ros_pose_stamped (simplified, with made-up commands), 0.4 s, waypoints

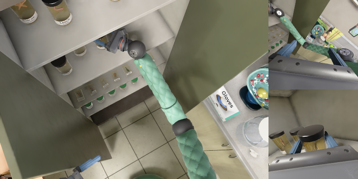R 1039 -218 121, 81 59 -1, 59 -81 0, 68. L 450 4 350, 10 -92 -38, -92 -23 32, 110. Camera 462 -98 1126, 23 -13 -96, -49 -87 0
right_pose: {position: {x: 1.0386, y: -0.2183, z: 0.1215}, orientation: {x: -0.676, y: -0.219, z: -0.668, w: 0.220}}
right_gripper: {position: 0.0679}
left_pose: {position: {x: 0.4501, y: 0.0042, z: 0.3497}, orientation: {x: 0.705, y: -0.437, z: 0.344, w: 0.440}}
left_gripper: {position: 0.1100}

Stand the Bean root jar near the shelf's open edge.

right_pose: {position: {x: 0.9997, y: -0.3156, z: 0.1229}, orientation: {x: -0.695, y: -0.132, z: -0.693, w: 0.135}}
right_gripper: {position: 0.0550}
left_pose: {position: {x: 0.4481, y: 0.0020, z: 0.3498}, orientation: {x: 0.705, y: -0.437, z: 0.344, w: 0.439}}
